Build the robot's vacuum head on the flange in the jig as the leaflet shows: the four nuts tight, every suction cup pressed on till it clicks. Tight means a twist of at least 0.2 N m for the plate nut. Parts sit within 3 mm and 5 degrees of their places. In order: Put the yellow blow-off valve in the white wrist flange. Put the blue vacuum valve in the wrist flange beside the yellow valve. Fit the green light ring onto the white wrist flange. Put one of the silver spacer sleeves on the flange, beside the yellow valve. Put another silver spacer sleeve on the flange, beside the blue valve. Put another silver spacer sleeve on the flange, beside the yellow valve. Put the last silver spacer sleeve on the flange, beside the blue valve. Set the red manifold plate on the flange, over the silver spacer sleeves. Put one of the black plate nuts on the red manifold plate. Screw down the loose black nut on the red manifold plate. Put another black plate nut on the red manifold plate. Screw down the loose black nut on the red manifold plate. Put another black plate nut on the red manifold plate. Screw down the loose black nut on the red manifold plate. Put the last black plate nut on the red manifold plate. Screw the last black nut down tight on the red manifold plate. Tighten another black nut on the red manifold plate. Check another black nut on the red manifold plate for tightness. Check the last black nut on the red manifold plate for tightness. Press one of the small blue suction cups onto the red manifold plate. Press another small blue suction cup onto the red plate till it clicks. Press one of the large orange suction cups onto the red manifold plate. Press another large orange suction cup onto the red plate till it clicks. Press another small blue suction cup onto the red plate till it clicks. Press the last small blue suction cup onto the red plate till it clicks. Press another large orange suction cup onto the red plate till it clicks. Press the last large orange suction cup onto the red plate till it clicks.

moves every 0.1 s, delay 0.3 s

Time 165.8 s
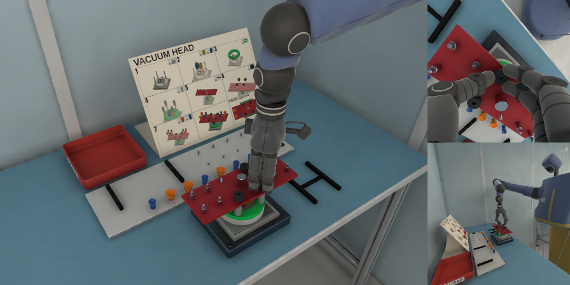C539 R528655408499600495474495404011t500482674i515516676m485516676e627531431

R499499498500455500500e491491497
R499499498499452500500
R499498498499454500500t500503498i500498499
R499499499500464500500t500504498e493494498
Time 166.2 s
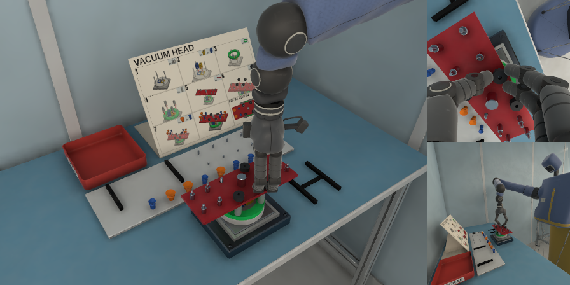C539 R527654407501600495512495401016t500479675i515518677m485517676e625528431

R498500499500476500500i500498499
R498499499500488500500
Rt500503499
hold
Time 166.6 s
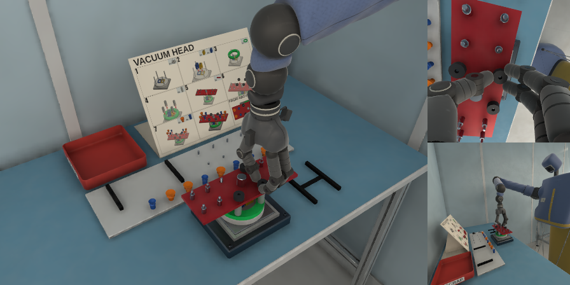C539 R527654407504600496569495428015t500481674i515518676m485517676e621524429

Ri500496499
Rt500498502i500500501m500503502
R500499499t500505499i500494498m500496499
Rt500514495i500487496m500488496
Rt500518492i500485494m500485494
hold
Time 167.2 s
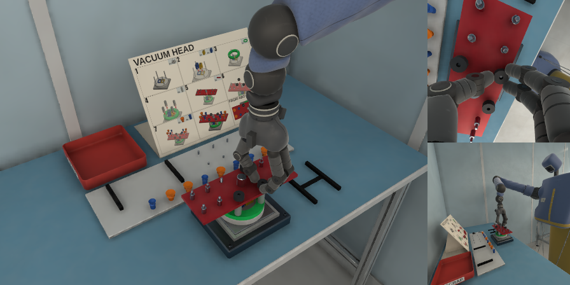C539 R526654407504600497576495435016t500480674i515520677m485519677e620524429

Rt500518493i500484495m500485495
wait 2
R500499499500501500500t500518492i500484494
R500500499501514500500
R500500500501529500500e508508503
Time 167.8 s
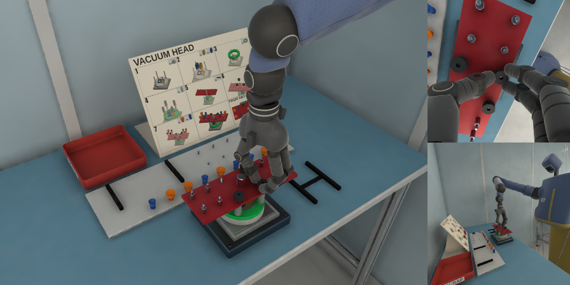C539 R527654407504600497576495435011t500483674i515517677m485516677e620524429

R501499500500536500500
R501499499500537500500
R500499499500524500500i500487495
R499499499501509500500
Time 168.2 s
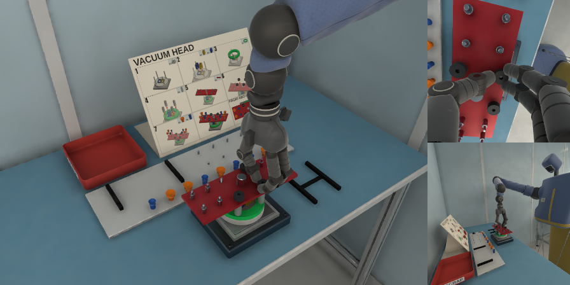C539 R527655408503600496561495421010t500483674i515516677m485516677e621525429

hold
hold
R500499499500516500500e505503500
R500499499500530500500
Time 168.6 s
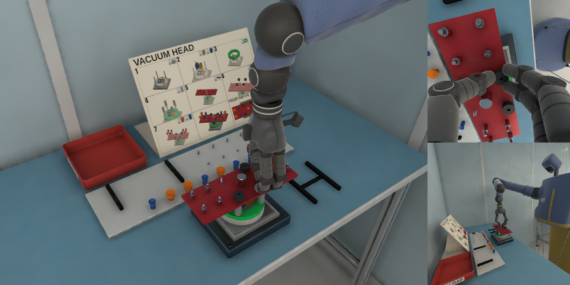C539 R527655408502600495529495405010t500483674i515515677m485517677e624528430

R500499499500523500500i500489495m500484493
hold
hold
hold
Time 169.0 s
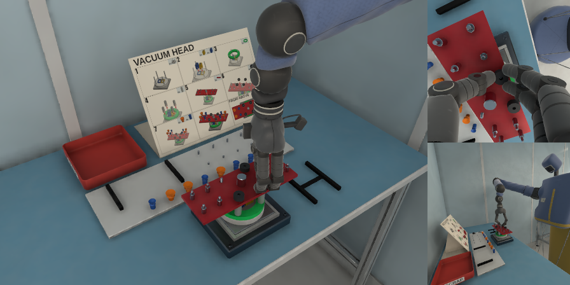C539 R527654408501600495508495400010t500483675i515514677m485517677e626529431

R499499498500517500500e505503501
R500499498501530500500
R500499498501523500500
hold
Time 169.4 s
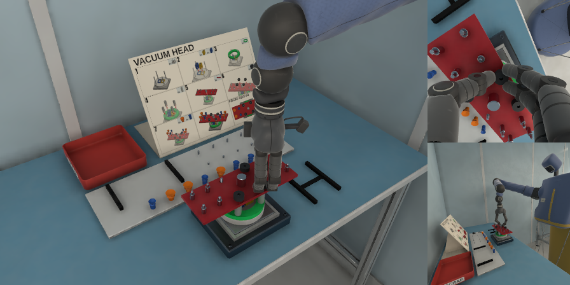C539 R528655408500600495501495400010t500483674i515514676m485518677e626530431

Ri500491496m500481492
hold
R498499498500500500500t500514494i500493498m500485495
R499499497500496500500t500505498i500498499m500495498
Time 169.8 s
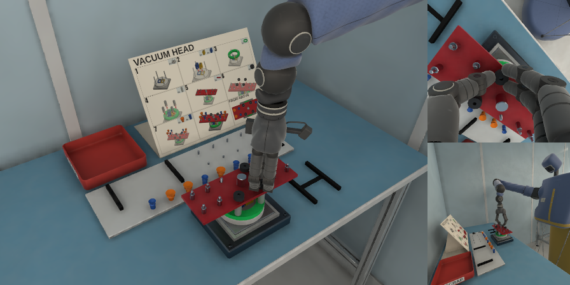C539 R528654408499600496473495404010t500483675i515514676m485518677e628531431

R500499496500493500500t500499500i500501500m500501500
R500498496500494500500t500498500i500502500m500502500
Rt500498500i500504500m500504500
hold
Rt500500499m500502500
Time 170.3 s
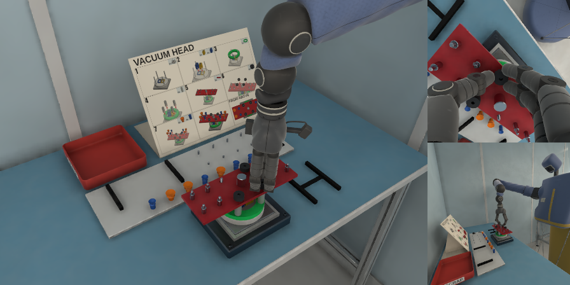C539 R528654408499600496479496402013t500481675i515514676m485519677e628531431

hold
hold
R499499499
R499499500
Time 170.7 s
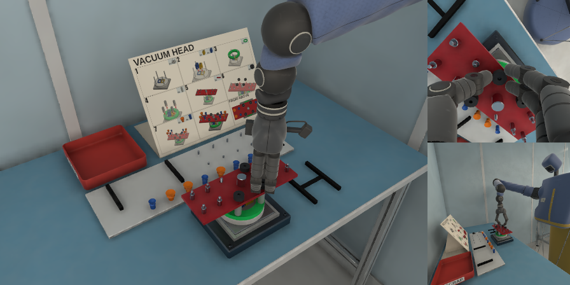C539 R528654407499600496481495402019t500478675i515518676m485522677e628530431

R500498500
hold
R500499499t500499501i500503501m500501500
Rt500497501i500505501
R499497499t500496502i500504502m500502501
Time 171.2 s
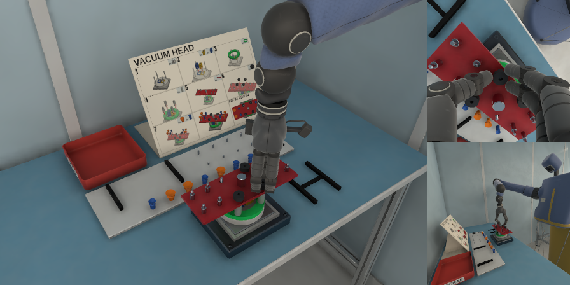C539 R528654408499600495481495402019t500479674i515518676m485522677e628530431

R499488500500501500500t500500501i500500501m500499500
R500479504500503500500t500500501i500501501m500499501
R502475517500508500500t500503499i500497499m500497499e512489494
R504478532500514499500t500499500i500501500m500499500e515492495
R505488544500519499500e514501498
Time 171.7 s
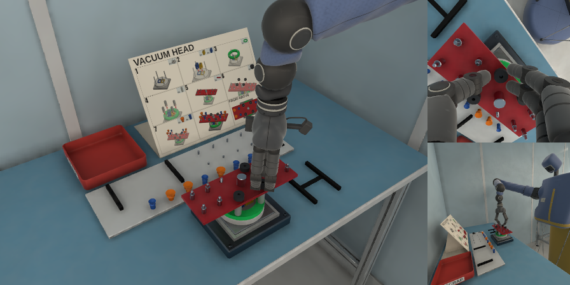C539 R528651408499600495480495402024t500476676i515522678m485523678e629530431

R506498551500522499500m500501501e512509501
R506505553501524499500e509514504
R506509552502524499500e506514505
R506513551502523499500e502514505
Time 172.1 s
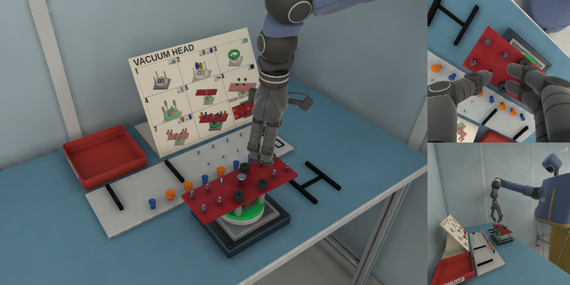C539 R530645424498600495458495409023t500476676i515522678m485522678e634527429

R506515551502522500500e500515505
R505517551502522500500
R506518550502522499500
R506520550502522499500
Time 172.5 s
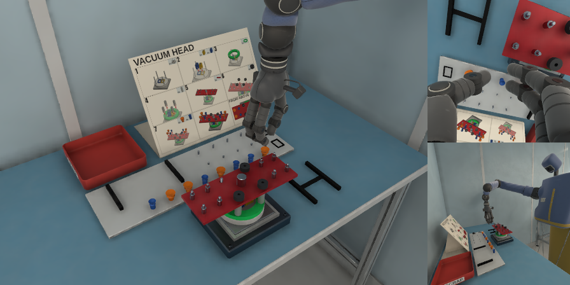C539 R533650447498600496429496429024t500476676i515522678m485523678e636532430

R505522549502522500500
R505523548502522500500e487522508
R505525547502521499500e483522508
R504526544502520499500e482524508
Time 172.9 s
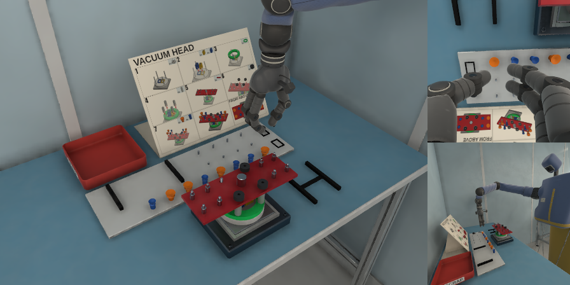C539 R536658470498600497410497456024t500476676i515522678m485523678e635539433

R504526539502518500500e485524507
R503523528502512500500
R501518516502507500500
R500509506
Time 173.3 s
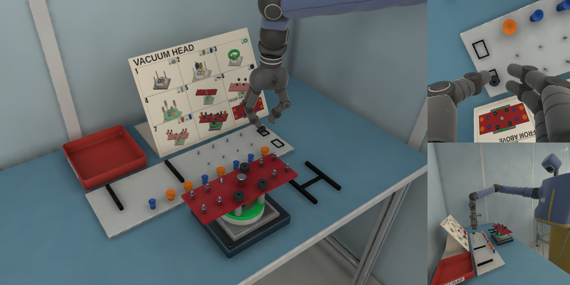C539 R538670490498600498401498486024t500476676i515522678m485523678e628548436

R500502500502501500500
R499499498
hold
hold
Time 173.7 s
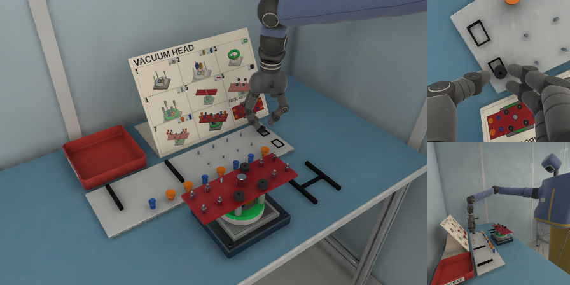C539 R539676497498600499400498495024t500476676i515522678m485523678e625554438

hold
R501503499
R502507500
R501510500
R500510499t500503500i500496500m500495499
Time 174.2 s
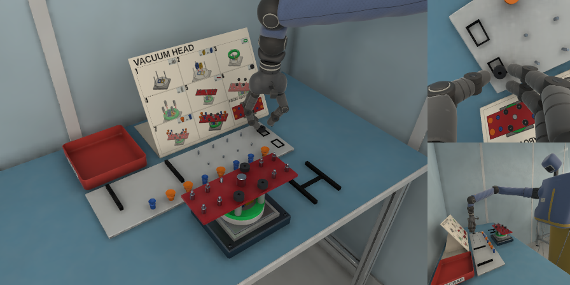C539 R539677497498600500400498496024t500476676i515522678m485523678e625554438

R499508498t500504500i500495500m500494499
R499504498t500504500i500495500m500494500
Rt500504500i500495500m500495500
Rt500504500i500495500m500495500
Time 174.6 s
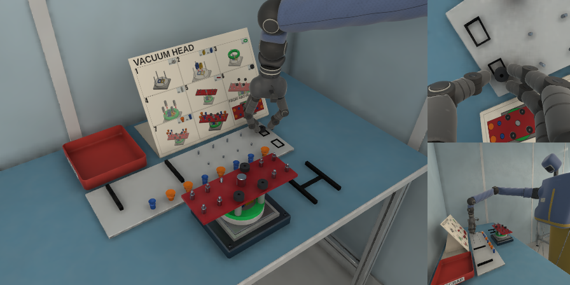C539 R539681497498600500400498496023t500476676i515522678m485522678e625557438

Rt500499500i500499500m500499500
Rt500503499i500498499m500497499
R500500499t500506498i500496498m500495498
Rt500509497i500494497m500494497
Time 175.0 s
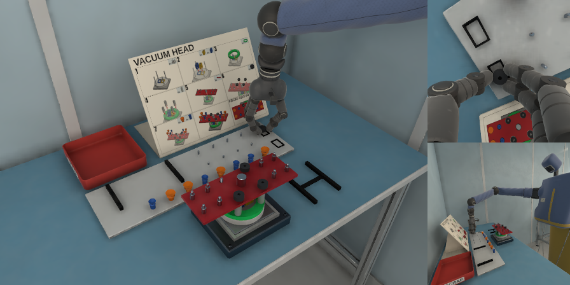C539 R539682497498600500400498496014t500480677i515517679m485516678e625558438

hold
Ri500494498m500493498
R499498499
R499492497500498500500
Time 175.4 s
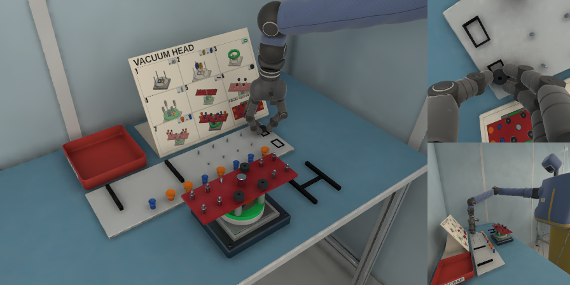C539 R539682497498600500400498496013t500481676i515516678m485515678e625558438

R498485495500493500500
R495481488500483500500e498487498
R493482482500472500500e496482497
R491483477500463500500e496479496
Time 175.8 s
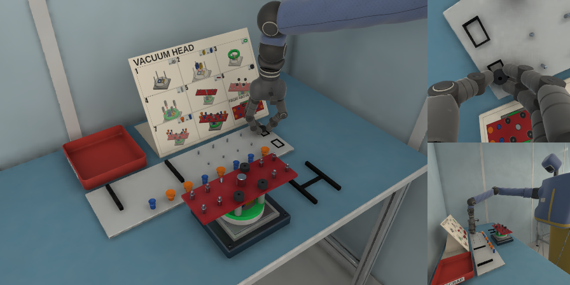C539 R539682497498600500400498495012t500481676i515516678m485515678e625557438

R489484474500458500500e494480496
R489484473499456500500e492481496
R489485473499456500500e491481496
R489485473499456500500e496491498
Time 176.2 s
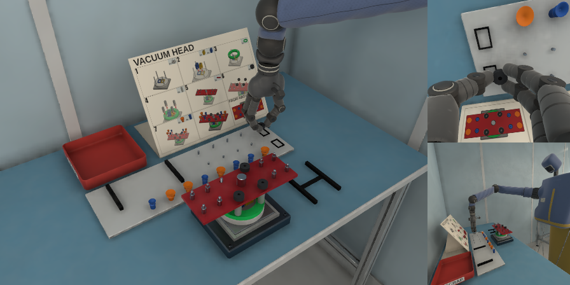C539 R537675491498600500410498457012t500481676i515515678m485515678e625549437

R489486472500456500500e497496499
R489487473500456500500e495489497
R488486473499455500500
R488486472499455500500
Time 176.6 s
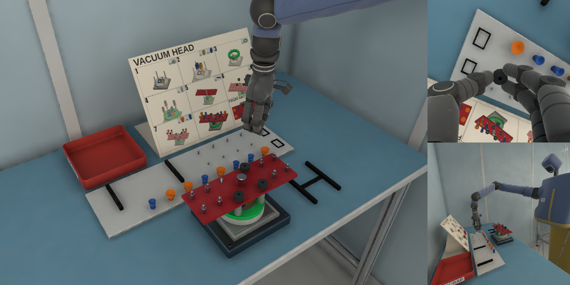C539 R532668479499600499455498411012t500481676i515515678m485515678e623541435

R489487472499456500500e494493498
R490488472499456500500e495497499
R490489473500455500500e492490497
R488488473500455500500e488484495
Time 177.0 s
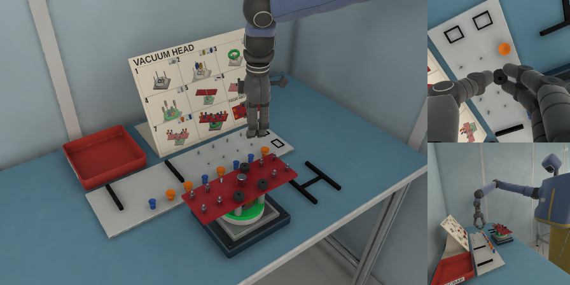C539 R527663468500600499521498402012t500481676i515515678m485515678e621534433

R488487472499456500500e487482494
R489489472499456500500e493494498
R489489472499455500500e496500500
R489490473499455500500e492494497
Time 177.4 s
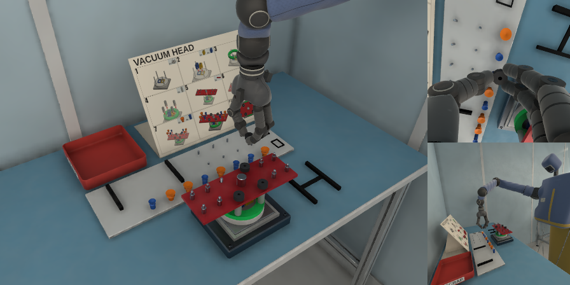C539 R523659456502600499578498437012t500481676i515515678m485515678e618528431

R488489473500455500500e488486494
R489489472500455500500e488483493
R489490472499455500500e488483492
R489491472499456500500e488484492
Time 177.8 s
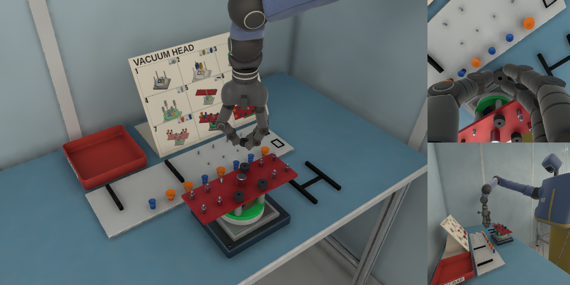C539 R518655445502600500600498499012t500481676i515515678m485515678e615524429

R489491472499456500500e488485492
R489492473499455500500e488485492
R488493472499455500500e487486492
R489494472499455500500e487487492
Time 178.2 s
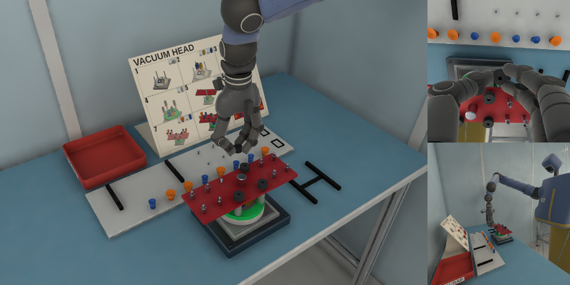C539 R513651433502600502578497562012t500481676i515515678m485515678e609515425

R489495472499455500500e487487491
R490498473499457500500e487490493
R490500476499461500500e487492494
R493504483499471500500e484487490
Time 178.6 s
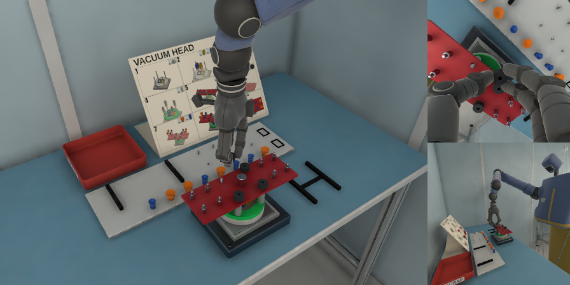C539 R508648421501600502522497598012t500481676i515515678m485515678e603508421

R495507489499482500500e477475479
R498504494500492501500e484479483
R499501496e496494495
Re502503503
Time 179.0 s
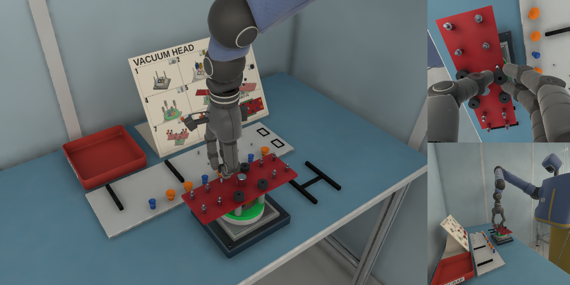C539 R505649412500600502466498594012t500481676i515515678m485515678e596502416

hold
hold
hold
hold
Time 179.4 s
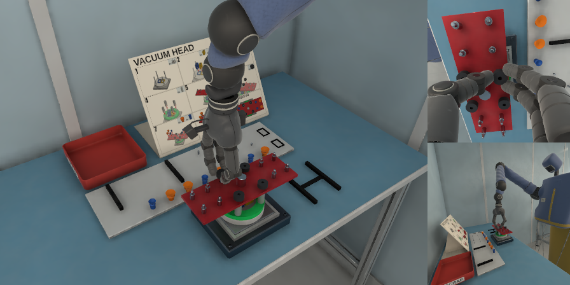C539 R504651410499600502459498591012t500481676i515515678m485515678e591496411

hold
R500499499
R500501500501500500500
R499502500
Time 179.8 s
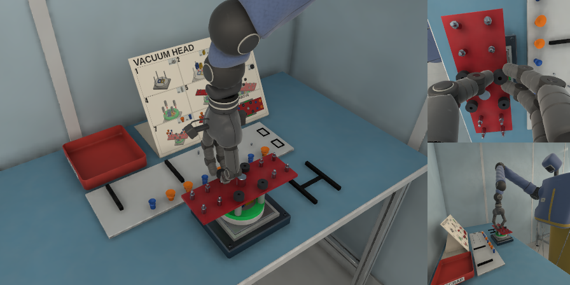C539 R504651410499600502460498591012t500481676i515515678m485515678e592496412

R499503499501500499500
R499503499
R499502498
R500502499
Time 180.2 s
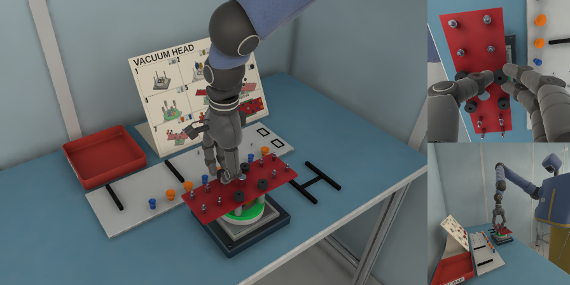C539 R504652411499600503460497591012t500481676i515515678m485515678e591497412

R500503499m500492497
R500502499
hold
hold
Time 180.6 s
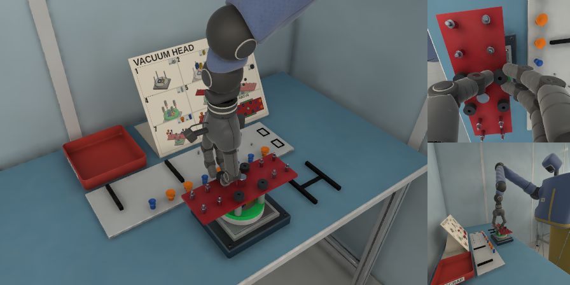C539 R504653411500600503460497591012t500481676i515515678m485515678e590498412

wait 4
R499499498
R499499498500505500500
R499499498500515500500
R499499499501525500500
R499499499501530500500
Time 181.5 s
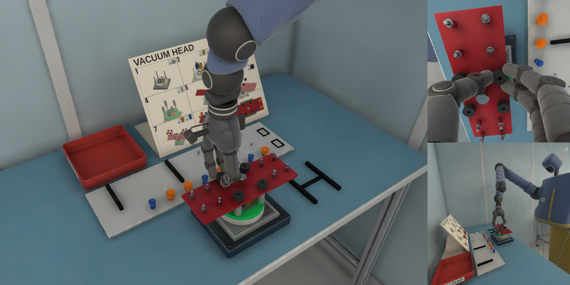C539 R504654411500600503460497591012t500481676i515515678m485515678e589498412

R499499498500532500500e509523517
R499499499500530500500e510526518
R499499499500523500500t500504498i500497499m500496498
R499499498501512500500t500501500i500499500m500499500
